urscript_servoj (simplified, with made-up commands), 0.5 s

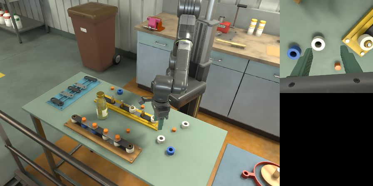R joints -39 36 88 0 56 66, 474 255 967, 0 -1 -100, -45 -89 1, 50. Torso joints 478. Base. Camera 1015 736 1689, -52 -60 -61, -77 64 3
servoj([-0.6868, 0.6281, 1.5437, -0.0033, 0.9734, 1.1561])
rq_move(138)
set_torso([0.478])
set_base([0.000, 0.000, 0.0000])

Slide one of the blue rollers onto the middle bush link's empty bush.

servoj([-0.8170, 0.8069, 1.3576, 0.0024, 0.9769, 1.2832])
